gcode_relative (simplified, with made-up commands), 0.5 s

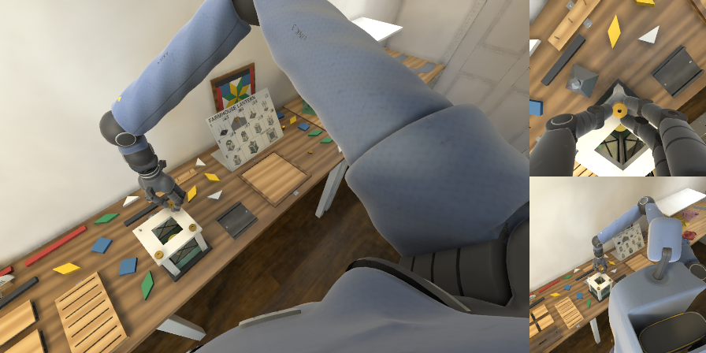R 671 108 208, 0 0 -100, -48 -88 0, 13, tips 0 -18 175, 15 18 178, -15 15 177. Base. Camera 129 -33 902, 58 -26 -77, -40 -91 0

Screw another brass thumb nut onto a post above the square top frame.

G91 G1 X1.3 Y-2.1 Z-0.1 A0.3 B-0.2 C-53.8 S0.0
M100 (thumb) 0.0 -1.1 0.5
